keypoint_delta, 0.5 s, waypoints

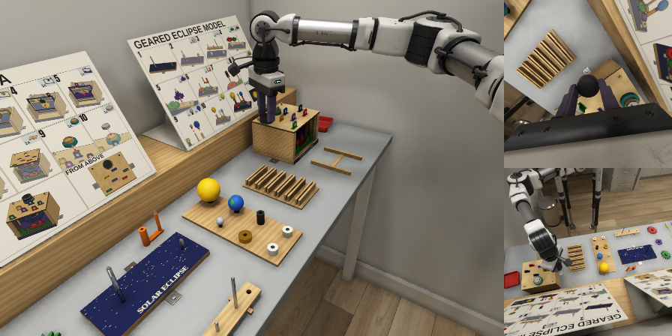R 25 354 803, -1 100 0, -48 0 88, 38. Base. Camera 1260, -2 55 83, 100 4 0

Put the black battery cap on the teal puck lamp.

R526495603485500538517499468 B500500500
